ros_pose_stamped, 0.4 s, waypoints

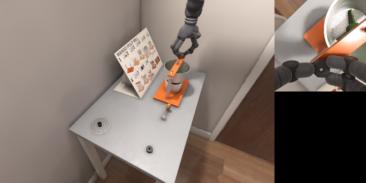R 904 -396 200, 1 0 -100, 32 95 0, 18, tips 0 -21 158, 15 19 160, -15 19 160. Base. Camera 453 280 618, 59 -44 -68, -60 -80 -1
pose: {position: {x: 0.9042, y: -0.3957, z: 0.1998}, orientation: {x: 0.164, y: 0.986, z: 0.000, w: 0.003}}
gripper: {position: 0.0181}
thumb: {thumb_x: 0.0000, thumb_y: -0.0213, thumb_z: 0.1579}
index: {index_x: 0.0152, index_y: 0.0192, index_z: 0.1599}
middle: {middle_x: -0.0152, middle_y: 0.0195, middle_z: 0.1603}
base: {forward: 0.0000, left: 0.0000, turn_left: 0.000}

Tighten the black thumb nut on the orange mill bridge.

pose: {position: {x: 0.9050, y: -0.3943, z: 0.2009}, orientation: {x: 0.523, y: 0.852, z: 0.002, w: 0.001}}
gripper: {position: 0.0033}
thumb: {thumb_x: 0.0000, thumb_y: -0.0168, thumb_z: 0.1548}
index: {index_x: 0.0152, index_y: 0.0129, index_z: 0.1570}
middle: {middle_x: -0.0152, middle_y: 0.0132, middle_z: 0.1572}
base: {forward: 0.0001, left: 0.0000, turn_left: 0.000}
